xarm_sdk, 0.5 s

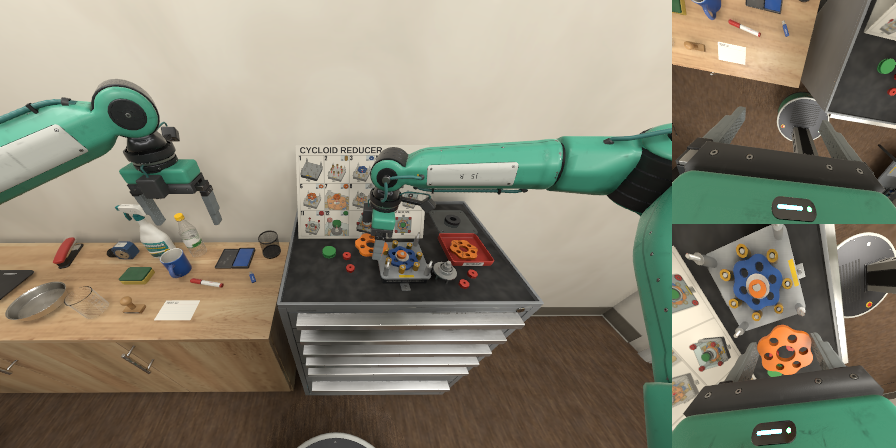R 554 -111 115, -1 2 -100, -99 15 1, 77. L 510 306 237, 0 0 -100, 0 -100 0, 110. Base. Camera 141 0 530, 76 -1 -65, -1 -100 0
right.set_servo_cartesian([554.1, -111.5, 114.6, 179.5, 0.9, -98.8])
right.set_gripper_position(594)
left.set_servo_cartesian([509.9, 306.3, 236.6, 179.9, 0.2, 0.0])
left.set_gripper_position(850)
base.move(0.0, 0.0, 0.0)

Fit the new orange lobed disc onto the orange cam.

right.set_servo_cartesian([569.4, -199.4, 96.5, 179.9, 0.8, -91.3])
right.set_gripper_position(463)
left.set_servo_cartesian([510.0, 305.1, 236.9, 180.0, 0.1, 0.0])
